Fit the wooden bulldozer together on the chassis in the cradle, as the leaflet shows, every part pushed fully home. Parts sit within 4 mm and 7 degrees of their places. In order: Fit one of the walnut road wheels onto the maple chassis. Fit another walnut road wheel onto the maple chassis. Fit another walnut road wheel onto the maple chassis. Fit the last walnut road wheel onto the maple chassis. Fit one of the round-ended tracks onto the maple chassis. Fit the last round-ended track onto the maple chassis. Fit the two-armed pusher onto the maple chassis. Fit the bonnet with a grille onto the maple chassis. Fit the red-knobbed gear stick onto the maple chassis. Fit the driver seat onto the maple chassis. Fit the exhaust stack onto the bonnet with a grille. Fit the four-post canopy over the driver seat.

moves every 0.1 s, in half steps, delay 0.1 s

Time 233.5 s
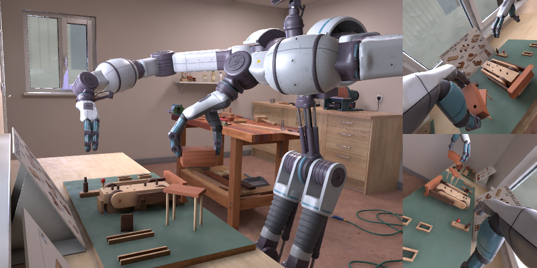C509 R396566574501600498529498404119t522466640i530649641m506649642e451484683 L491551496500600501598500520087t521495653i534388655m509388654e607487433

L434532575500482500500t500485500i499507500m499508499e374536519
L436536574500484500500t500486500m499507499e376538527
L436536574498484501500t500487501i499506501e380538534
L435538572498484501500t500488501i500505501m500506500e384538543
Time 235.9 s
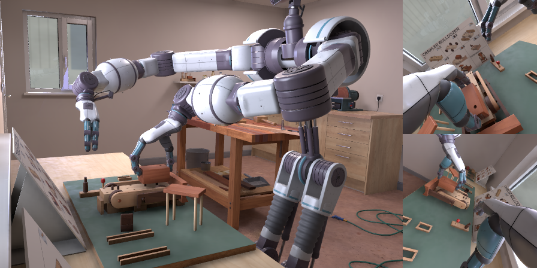C509 R396565574500600498529498404119t522466640i530649641m506649642e451484683 L459574531499600499589501546087t521496654i534388655m509388654e554508454

L500506500t502464497i499517500
L500508500t501468497i499515500m499516498
L500510500t501472498i499513500m500514498
L500510500t501475499i499512500m500513499
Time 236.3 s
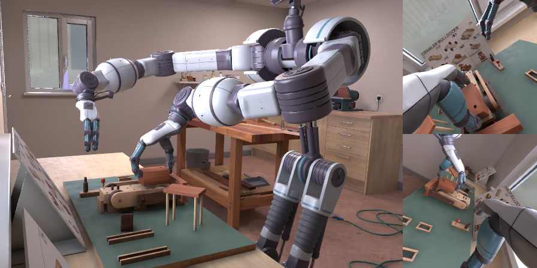C509 R396565574500600498529498404119t522466640i530649641m506649642e451484683 L459576531499600499589501546086t521495653i534389655m509389654e554508454

L500510500t500478499i500510500m500511499
L500508500t500482500i500508501m500509500
L500506500t500484500i500507500m500508499
Lt500486500i500506500m500507499
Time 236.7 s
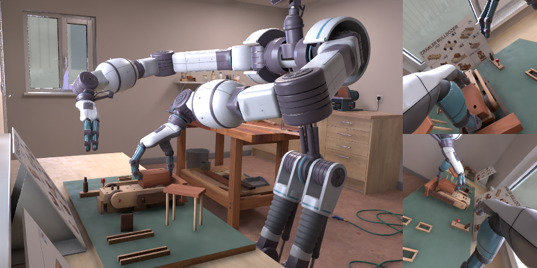C509 R396565574500600498529498404119t522466640i530649641m506649642e451484683 L459578531499600499589501546087t521495653i534388655m509388654e555510454

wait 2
Lt501488501m500507500
Rt499502502i498497502m500491503
Rt500507506i495491507m500455502 L500502500
Rt501513509i493484510m501420480
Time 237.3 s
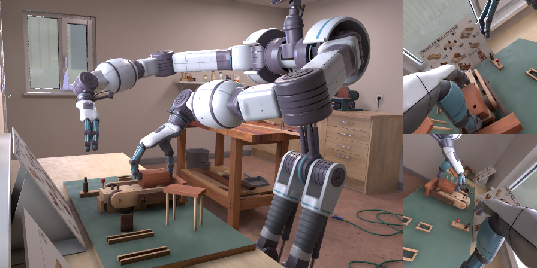C509 R396565574500600498529498404119t521467641i529648642m506644643e451484683 L458578531499600499589501546087t521496653i534388654m509388654e555510454

Rt499517509i494481510m502420455
Rt501514506i496488506m502450452
Rt500508503
Rm501496489
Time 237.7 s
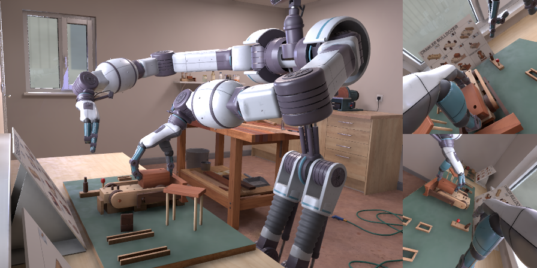C509 R396565574500600498529498404091t521483651i522630652m508559606e451484683 L458578531499600499589501546087t521496653i534388654m509388654e555510454

Rm500499496
hold
R504504492500504500500t500508502i500491502 Lt500491500i500504500m500504500
R513516477500516500500t500511502i500488502e499492498 Lt500499500i500501500m500501500
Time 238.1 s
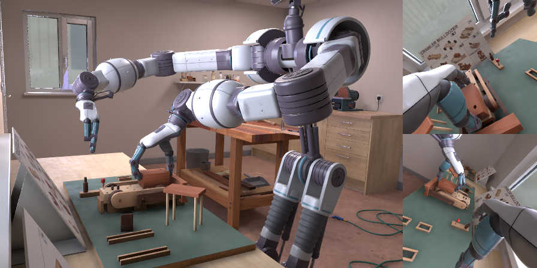C509 R396565574500600498528498404086t522486652i522629653m508555594e451484683 L458578531499600499589501546087t521496653i534388654m509388654e555510454

R525530460502530499500t500514501i500486501 L500502500500500500500t500501500i500499500m500499500
R529540448503546501500t500512500i500488500 L500500500
R530546446501554502500t500510500i500489500e494474489 Lt500501500i500499500m500499500
R530540450501550502500t500509500i500489500e492454475 Li500499500m500499500
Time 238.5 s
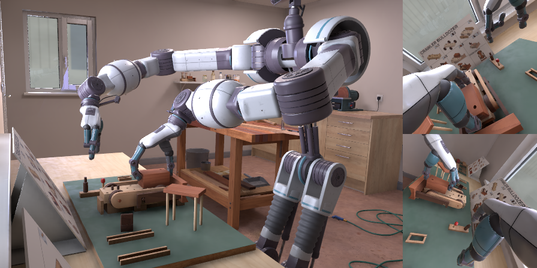C509 R401573565501600500502500400061t522502653i522612654m508555593e450481681 L458578531500600499589501546091t521498653i534387654m509387654e555510454

R527538455501544502500t500510500i500489500e488440458 Lt500504500i500495500m500496500
R522532463499534503500t500511500i500489500e491454459 L500480500t500505500i500493500m500493500
R518532473498524501500t499510500i500489500e493488473 L501456497i500495500m500495500
R511518484498514501500t499510500i500489500e497502486 L498426482500508500500e510452480
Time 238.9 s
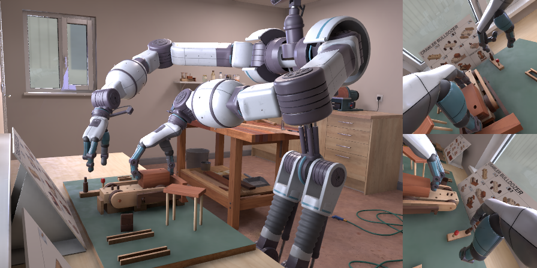C509 R406580557500600500475500403045t522512653i522600655m508555593e449473675 L459577531500600499589501546098t521501653i534383654m509383654e555509454

Rt500509500i501489500 L498416463500518500500i499500500e532438464
R501500497t500509500i500495500 L497422435500532500500e562436452
Rt500510500i500495500 L500442411502544499500e588444448
Rt500504499i500494499m500500499 L499460395502554499500e599450450
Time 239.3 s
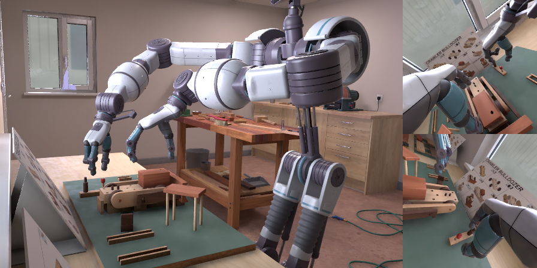C509 R407582555500600499469499405028t521523654i522588655m508554593e448473673 L458560524499600498594501534102t521503653i534381654m509381654e561497447

Rt500499500i500499500 L497472391502560499500e596456458
Rt500501500i500499500 L496484398502558499500e578454470
R499502503t500503500i500498500 L495490409503552501500e558460479
Rt502519496i503483496m500500498 L494492418503550501500e542472486
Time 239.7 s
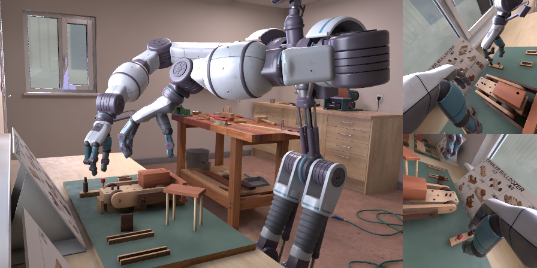C509 R407583554500600500469500405023t521527653i522586655m508554592e448473673 L458554502500600498600500493102t521503653i533381654m509381654e580487438

Rt500502500i500500501m500500501 L496500419502548499500
Ri499504501 L494498418503546501500
L495500415503546501500
L496508411502548499500e497536505
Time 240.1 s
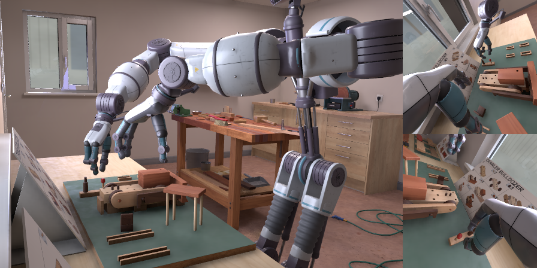C509 R407582554500600499469499405016t521532653i523583655m508554593e448473673 L457553483499600499589500454102t521503653i533381654m509381654e586485436

Rt500499500 L495510409500548500500e484554509
R498500501 L496524406500546500500e473552513
L496540413501540497500e463540515
L496540438499526498500e468524513
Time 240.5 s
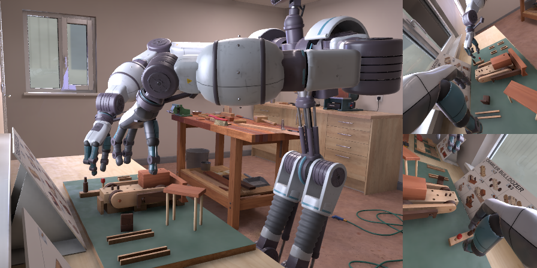C509 R407583555500600499469500405019t521531653i523585655m508554593e448473673 L456557463498600500567501426102t521503653i533381654m509381654e582495439

L497540467e482516508
L500524487497502499500
hold
hold
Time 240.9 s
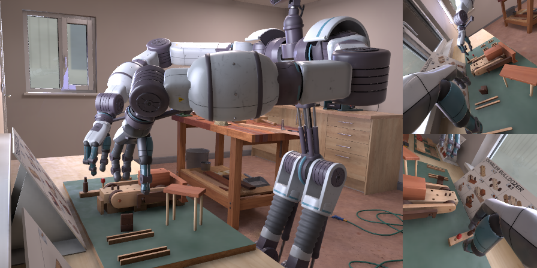C509 R407582555500600499469500405019t521531653i523585655m508554593e448473673 L456563456499600500561501421102t521503653i533381654m509381654e579498440

hold
hold
hold
hold
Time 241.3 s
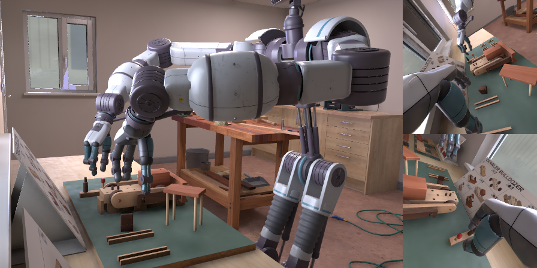C509 R407582555500600499469499405019t521531653i523585655m508554593e448473673 L456563456499600500561500421102t521503653i533381654m509381654e579497440

R512512498
R522524495
R520532496
R509530497
